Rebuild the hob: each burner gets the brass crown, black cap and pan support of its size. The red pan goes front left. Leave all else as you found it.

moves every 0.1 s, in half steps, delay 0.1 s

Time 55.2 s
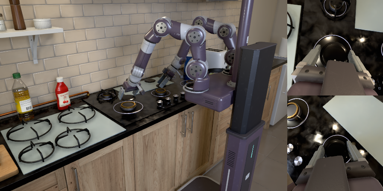C522 R527635630439579494491500600075e590529615 L473633574468582547583500556093e525526535

L502502499
hold
hold
hold
hold
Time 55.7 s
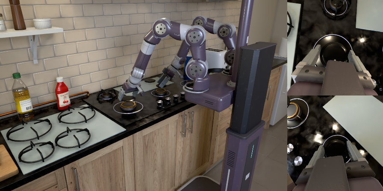C522 R527635630439579494491500600075e590529615 L473634574468582547583500556093e525527535

hold
R502498501 L502498501
hold
R502498499
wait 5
R500512500499500511500 L501510502505500505500
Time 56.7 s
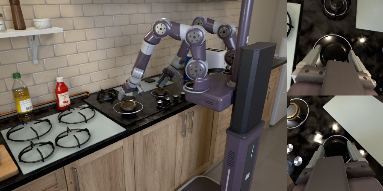C522 R527635630439579494491500600075e590529615 L472635574468582548583500556093e525527535

R496524499499500519500 L501524504510500508500
R496524501499500519500 L503528503510500508500
R502520499500500515500 L502524499508500506500
R504516499501500510500 L503518497505500503500
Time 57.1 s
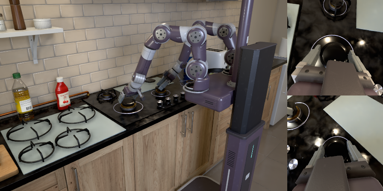C522 R525640630430571493490500600075e590535617 L472640575464577553583500556093e525533535

R504510501 L503510497502500501500
R510506499 L507504494
R512504499499500496500 L509502494498500501500
R508506500500500484500 L505502497490500494500
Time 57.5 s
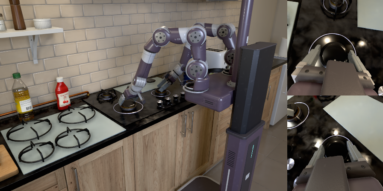C522 R526642630428569493490500600075e590539619 L473643574463576554583500556093e524537534

R502508499502500475510e493488483 L502506499482500488510
R501502496503500481504e497492482 L498504501487500491500
R503496495 L498498501
R503496503 L505496503
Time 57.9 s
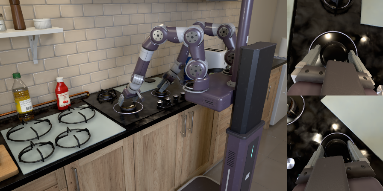C522 R526644630439579494490500600079e589537616 L472644574468583547583500556094e522535536

R501498512 L508498508
R502498506 L501498512
R501496498500502500508 L491496513
R503488495 L489490513
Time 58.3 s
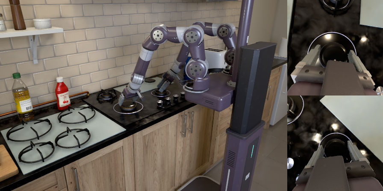C522 R526644631439579494490500600079e589537617 L472644576468582547583500556094e522535537

R503480497 L492484510
R501472502 L497474503
R492468510 L495468495500496500500
R468476535500506500500 L480472480497486497500
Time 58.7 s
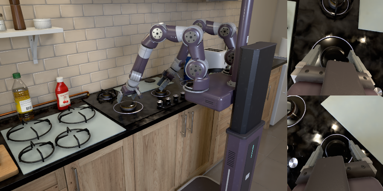C522 R526639631439579495491500600087e590534615 L470640577468582547583500556094e521533538

R444488562500512500507 L462478467494478493460
R430494579500514500500 L447490456494472491460
R429498585500514500500 L441496449494468491460
R439498589500516500500 L442496445491466490478
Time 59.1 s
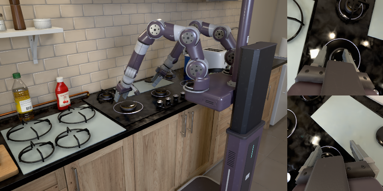C522 R513637645439579499499500600094e585535620 L460636570465586537571498570043e517528537

R452496593500518500500 L442494445491466490500
R470496597502522499500 L445494448493468489500
R486496595501526498500 L448494454495472491500
R498496594499530498500 L448494454496472493500
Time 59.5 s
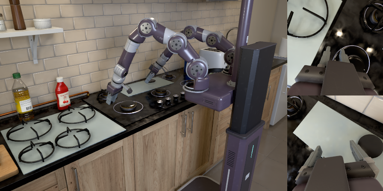C522 R503637666441580508514500599094e579543628 L447636558466591524552497586032e507526536

R510498599499532498500 L447492450494470491500
R520498598501530498500 L450492445493470489500
R522498589501528498500 L451494441493468489500
R520502575500524500500 L452494438493466488500
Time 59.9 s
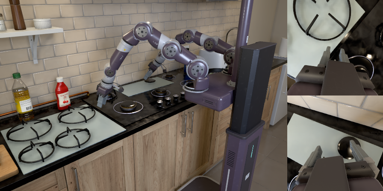C522 R505636687446582521536500593094e580550635 L435636546470595512531498595032e501530532

R514510554500516500500 L458494435494466487500
R511516532500510500500 L461494432495466489500
R506516515 L464492427497466497500
R505514503 L467492424497466505500
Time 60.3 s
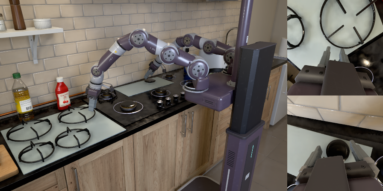C522 R507639697449582526546501589094e581558639 L426635532477597502506500600032e496537527

R506508498 L473492422498464509500
L481490422499464511500
L490490422498466509500
L495492421496464509500
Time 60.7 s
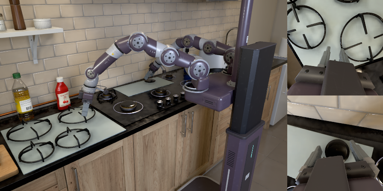C522 R508641697449582526546500589094e581560640 L420634514472596494479500598032e494540520

L499492419496464509500
L502492421496466507500
L501492427498470507500
L502494437498474507500
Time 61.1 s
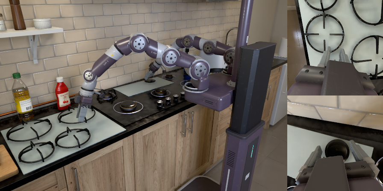C522 R508641697449582526546500589094e581560640 L419633496470594484453500589032e495541514

L502498454497478505500
L502504470497486503500
L505510486499494502500
L503510497
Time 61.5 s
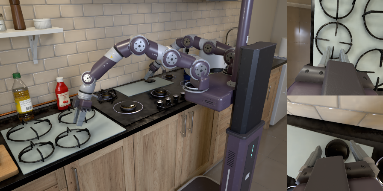C522 R508641697449582526546500589094e581560640 L419634487470593478442500581032e494542510

L502504499500500500500
L502500499
hold
hold
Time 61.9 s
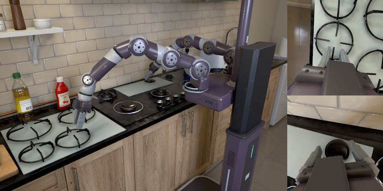C522 R507641697449582526546500589094e581560640 L419635487470593478441500581032e494543509

R501510502 L504504499
R497520505 L505514497
R497520505 L505518495
R501516502 L503518495
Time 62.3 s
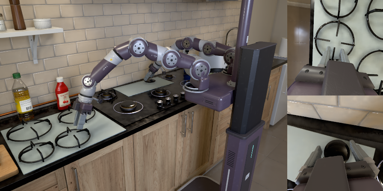C522 R507644698449582526546500589094e580563640 L419638487470593478441500581032e494545509

R505512497 L503518497
R511508495 L504518499
R513502494 L504514499
R511500495 L504508499
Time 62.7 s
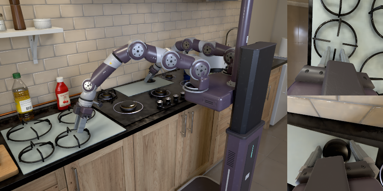C522 R507647698448582526546500589094e580565641 L419642486470593478441500581032e493548508

L504504501
R506498498 L504502501
hold
L502498499
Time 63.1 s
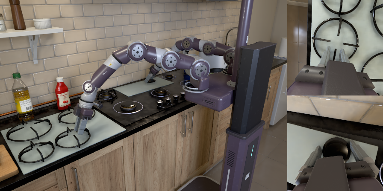C522 R508647697449582526546500589094e581564641 L419644486470593478441500581032e492549508

R504498499500500500460 L502498499500502500468
R502498499500500500460
R502498499500500500460
hold
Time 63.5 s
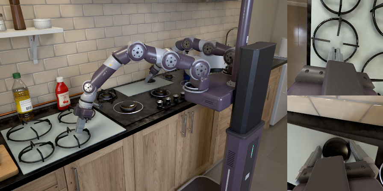C522 R508647697449582526546500589094e580564641 L419644486470593478442500581005e492549508

hold
hold
R504496499500500500490 L502494499
R504484499500500500490 L502482499
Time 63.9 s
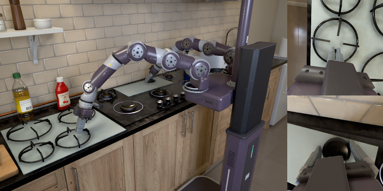C522 R508647697449582526546500589093e580564640 L419644486470593478442500581006e492549508

R508468498500500500490 L504462501
R528448495500502500500 L510434506
R553440490 L521416517499502502500
R578452483 L540428543499506502500
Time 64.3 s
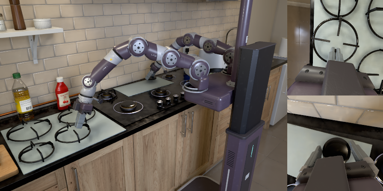C522 R511639697449582527547500589093e582557640 L420635487470593479442500582006e494544509

R594476479 L559460567500510500500
R602490477500500500500 L567482580500512500500
R603494475 L570492583500514500500
R605494474499502498500e552454492 L570496583500516500500
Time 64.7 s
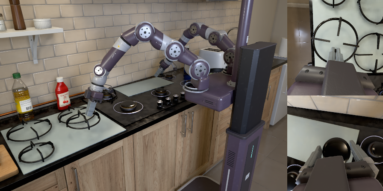C522 R531634692449582527547500588093e591540639 L432627502468593481449500586006e502528515

R605494474500504500500 L572496582500516500500
R603496475498504501500 L572496582500518500500
R603496475498506499500 L574498584502520499500
R602494477499506498500 L572498582502520499500
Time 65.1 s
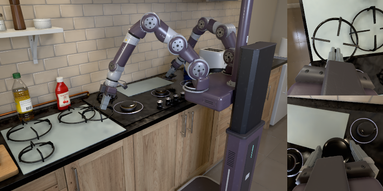C522 R553633687450582528549500587093e604531636 L447627520465593485461500592006e509519524

R600494478500508500500 L572498582500520500500
R602496477500508500500 L574498584500522500500
R600494478500510500500 L572498582500524500500
R590494480500510500500 L572498582500526500500
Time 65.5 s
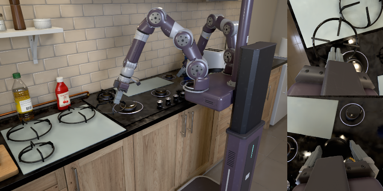C522 R575632682451581532554500584093e617527630 L462627538463593491476500597006e517515533

R578496483499508498500 L572498582502528499500
R560500486498508499500e528490495 L572498582502528499500e542494534
R545504490500506500500e518496499 L569498581500530500500e538494535
R526510495500504500500 L570498583500532500500
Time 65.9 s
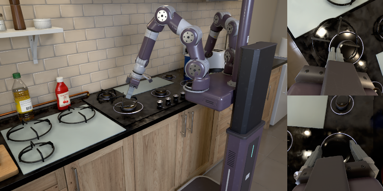C522 R590632679454582534560500580093e626524626 L477627556462593498497500600006e527513541

R510512497 L572498584500532500500
R502506499 L574496582502534499500
R501502498 L574496582502534499500
L572498582500534500500
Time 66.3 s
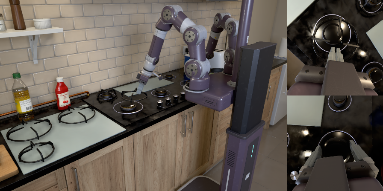C522 R592634679454582535561500579093e627525627 L493627575463593508522500598006e537512548

L572498582500534500500
L569496581502534499500
L572496582502534499500
L571496580502532499500
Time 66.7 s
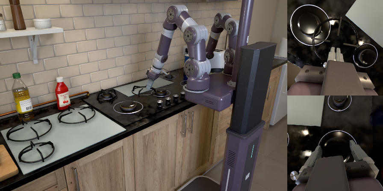C522 R593634679454582535561500579093e627526627 L508627593467593516546501589006e544512555

L571496580502532499500
Re499500498 L572496582502530499500e527504547
L569496579502528501500
L562496570502524501500
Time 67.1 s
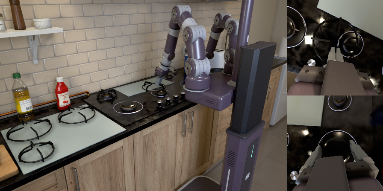C522 R593634679454582535561500579093e627526627 L524628611472593523565501576006e551513564

L555498560502520499500
L541500547502516499500
L527506532502510499500
L514510515502506499500
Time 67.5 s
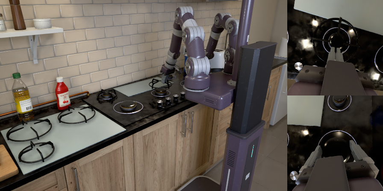C522 R593634679454582535561500579093e627526627 L534629623475593527575501567006e556515572

L505510503
L501506498
hold
hold
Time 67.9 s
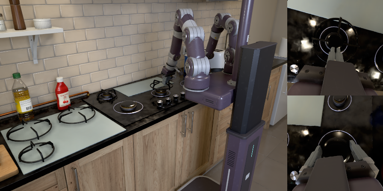C522 R593634679454582535561500579093e627526627 L535631625476593528576500565006e556517574

hold
L499496496
R499496496 L499496496502500501500
R498496494
R498496494
hold
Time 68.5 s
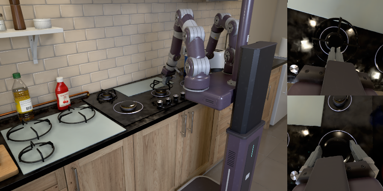C522 R592634679454582535561500579093e627526627 L535631624476593528576500565006e556518574

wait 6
L499496496
hold
L499494496
hold
